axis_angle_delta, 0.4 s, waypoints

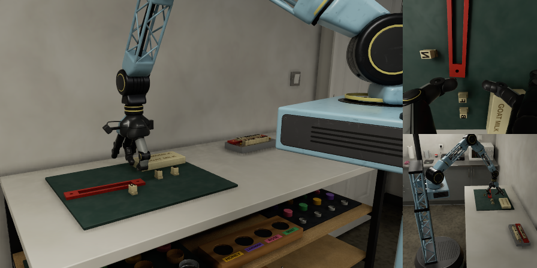R 728 133 58, 0 -1 -100, 96 -27 0, 49, tips 0 -37 158, 30 124 157, 0 35 161, -30 122 159. Base. Camera -106 765 395, 64 -74 -21, -75 -66 2

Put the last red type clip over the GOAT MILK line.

position: -0.1 11.4 -1.1; rotation: 0.16 -0.02 -0.99 1.1; gripper: 4.9; thumb: 0.0 0.0 0.0; index: 0.0 0.0 0.0; middle: 0.0 0.0 0.0; ring: 0.0 0.2 -0.2
base: 0.0 0.0 0.0
